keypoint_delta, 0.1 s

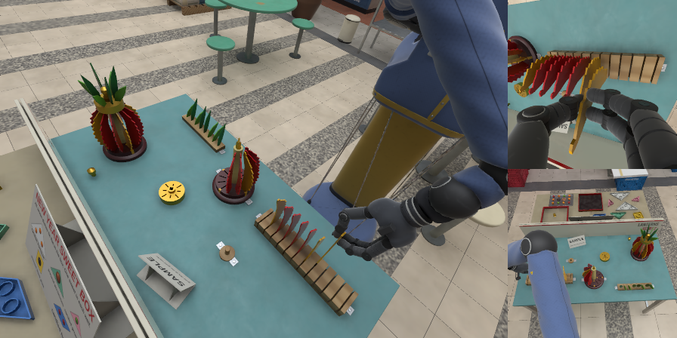R 313 573 278, -40 91 8, 57 31 -76, 0, tips 0 -20 177, 15 1 170, -15 1 170. Base. Camera 813, 10 76 65, 99 -13 0

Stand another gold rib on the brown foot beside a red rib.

R500435499500500501499501501t500509497i500494496m500494497 B500500500
